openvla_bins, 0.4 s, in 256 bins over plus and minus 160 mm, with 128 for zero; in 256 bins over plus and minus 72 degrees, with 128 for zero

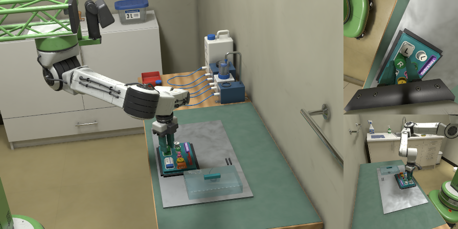R -18 128 1872, 7 88 48, 70 -38 60, 30. Base. Camera 1861, -7 -88 -47

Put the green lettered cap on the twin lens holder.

128 131 128 128 128 128 67 128 128 128
